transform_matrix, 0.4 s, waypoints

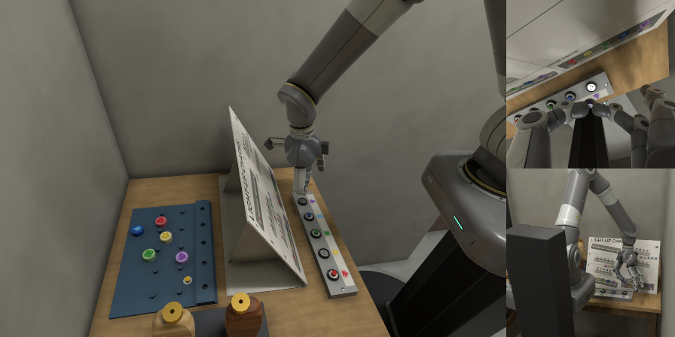R 422 -130 915, -19 2 -98, -29 -96 4, 4, tips 0 -15 158, 30 95 176, 0 12 160, -30 96 176. Base. Camera 559 451 1451, 2 -77 -64, -100 -6 4
matrix: 0.937 -0.291 -0.192 0.422 -0.293 -0.956 0.022 -0.130 -0.190 0.036 -0.981 0.915; gripper: 0.004; thumb: 0.000 -0.015 0.158; index: 0.030 0.095 0.176; middle: 0.000 0.012 0.160; ring: -0.030 0.096 0.176
base: 0.000 0.000 0.000

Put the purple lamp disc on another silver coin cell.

matrix: 0.941 -0.286 -0.183 0.415 -0.288 -0.957 0.016 -0.134 -0.180 0.037 -0.983 0.890; gripper: 0.000; thumb: 0.000 -0.011 0.156; middle: 0.000 0.007 0.157; ring: -0.030 0.095 0.176
